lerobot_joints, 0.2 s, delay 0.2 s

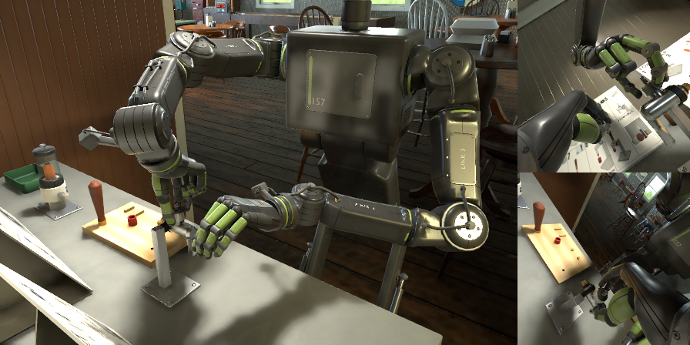R joints 100 3 -119 41 126 -116 -167, 518 -129 1017, -1 0 -100, -93 -36 1, 37, tips 14 21 124, 24 73 125, 6 73 125, -10 40 66, -22 39 60. L joints 32 18 -59 103 -48 -42 78, 564 -32 1000, 81 -28 -51, -48 17 -86, 0, tips 15 -41 124, 21 -51 125, 4 -50 125, -12 -51 122, -28 -53 109. Torso joints 457. Base. Camera 979 357 1393, -76 -50 -42, -54 84 -2
{"right_j1.pos": 99.6, "right_j2.pos": 3.3, "right_j3.pos": -119.2, "right_j4.pos": 41.3, "right_j5.pos": 126.3, "right_j6.pos": -115.6, "right_j7.pos": -167.1, "right_grip.pos": 39, "right_thumb_x.pos": 14.4, "right_thumb_y.pos": 20.6, "right_thumb_z.pos": 124.2, "right_index_x.pos": 23.9, "right_index_y.pos": 72.7, "right_index_z.pos": 124.9, "right_middle_x.pos": 6.1, "right_middle_y.pos": 72.8, "right_middle_z.pos": 125.2, "right_ring_x.pos": -9.9, "right_ring_y.pos": 40.5, "right_ring_z.pos": 65.8, "right_little_x.pos": -21.6, "right_little_y.pos": 38.7, "right_little_z.pos": 60.0, "left_j1.pos": 31.8, "left_j2.pos": 18.5, "left_j3.pos": -58.6, "left_j4.pos": 102.7, "left_j5.pos": -48.4, "left_j6.pos": -42.1, "left_j7.pos": 78.0, "left_grip.pos": 0, "left_thumb_x.pos": 15.0, "left_thumb_y.pos": -40.9, "left_thumb_z.pos": 123.7, "left_index_x.pos": 21.2, "left_index_y.pos": -51.1, "left_index_z.pos": 125.3, "left_middle_x.pos": 4.3, "left_middle_y.pos": -49.9, "left_middle_z.pos": 124.7, "left_ring_x.pos": -12.3, "left_ring_y.pos": -50.8, "left_ring_z.pos": 121.7, "left_little_x.pos": -28.0, "left_little_y.pos": -53.1, "left_little_z.pos": 109.0, "t1.pos": 457.5, "forward.pos": 0.0, "left.pos": 0.0, "turn_left.pos": 0.0}

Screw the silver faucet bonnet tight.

{"right_j1.pos": 99.9, "right_j2.pos": 2.7, "right_j3.pos": -119.5, "right_j4.pos": 42.0, "right_j5.pos": 124.0, "right_j6.pos": -115.9, "right_j7.pos": -170.5, "right_grip.pos": 29, "right_thumb_x.pos": 15.0, "right_thumb_y.pos": 27.9, "right_thumb_z.pos": 124.2, "right_index_x.pos": 24.0, "right_index_y.pos": 71.4, "right_index_z.pos": 125.0, "right_middle_x.pos": 6.1, "right_middle_y.pos": 71.0, "right_middle_z.pos": 125.4, "right_ring_x.pos": -9.9, "right_ring_y.pos": 40.4, "right_ring_z.pos": 65.1, "right_little_x.pos": -21.2, "right_little_y.pos": 39.2, "right_little_z.pos": 59.7, "left_j1.pos": 31.9, "left_j2.pos": 18.5, "left_j3.pos": -58.5, "left_j4.pos": 102.6, "left_j5.pos": -48.4, "left_j6.pos": -42.1, "left_j7.pos": 78.0, "left_grip.pos": 0, "left_thumb_x.pos": 15.7, "left_thumb_y.pos": -44.0, "left_thumb_z.pos": 122.7, "left_index_x.pos": 20.8, "left_index_y.pos": -48.1, "left_index_z.pos": 124.7, "left_middle_x.pos": 4.4, "left_middle_y.pos": -49.8, "left_middle_z.pos": 125.1, "left_ring_x.pos": -12.3, "left_ring_y.pos": -51.1, "left_ring_z.pos": 121.7, "left_little_x.pos": -27.9, "left_little_y.pos": -53.3, "left_little_z.pos": 109.0, "t1.pos": 457.5, "forward.pos": 0.0, "left.pos": 0.0, "turn_left.pos": 0.0}
